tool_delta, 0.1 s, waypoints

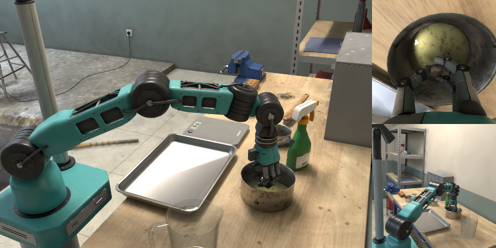R 201 653 872, 2 100 0, 44 -1 -90, 19, tips 0 -12 120, 19 8 121, 0 21 125, -19 7 121. Camera 704, -2 47 88, 100 4 0

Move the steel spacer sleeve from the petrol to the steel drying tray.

R489492442500501500486t500509496i500500500m500487496r500500500
